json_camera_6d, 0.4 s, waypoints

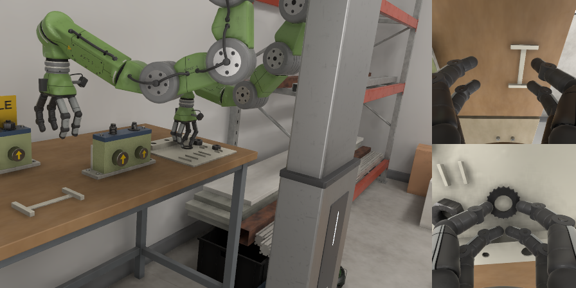R -131 -5 1597, -9 96 25, -63 14 -76, 30, tips 18 -22 147, 18 24 147, -18 9 142, -18 -8 142. L -418 -39 1046, -8 96 25, 82 21 -53, 70, tips 18 43 146, 18 -43 146, -18 -43 146, -18 43 147. Base. Camera 426, 9 -96 -25
{"right": {"position": [-0.131, -0.005, 1.597], "rotation": [0.771, 0.228, -0.595, -0.631, 0.141, -0.763], "gripper": 0.030, "thumb": [0.018, -0.022, 0.147], "index": [0.018, 0.024, 0.147], "middle": [-0.018, 0.009, 0.142], "ring": [-0.018, -0.008, 0.142]}, "left": {"position": [-0.418, -0.039, 1.046], "rotation": [0.566, -0.161, 0.808, 0.820, 0.208, -0.533], "gripper": 0.070, "thumb": [0.018, 0.043, 0.146], "index": [0.018, -0.043, 0.146], "middle": [-0.018, -0.043, 0.146], "ring": [-0.018, 0.043, 0.147]}, "base": [0.000, 0.000, 0.000]}

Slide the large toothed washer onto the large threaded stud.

{"right": {"position": [-0.128, -0.033, 1.591], "rotation": [0.771, 0.229, -0.595, -0.631, 0.142, -0.763], "gripper": 0.015, "thumb": [0.018, -0.006, 0.141], "index": [0.018, 0.000, 0.138], "middle": [-0.018, 0.002, 0.139], "ring": [-0.018, -0.002, 0.139]}, "left": {"position": [-0.418, -0.039, 1.047], "rotation": [0.566, -0.161, 0.808, 0.820, 0.208, -0.533], "gripper": 0.070, "thumb": [0.018, 0.043, 0.146], "index": [0.018, -0.043, 0.146], "middle": [-0.018, -0.043, 0.146], "ring": [-0.018, 0.044, 0.147]}, "base": [0.000, 0.000, 0.000]}
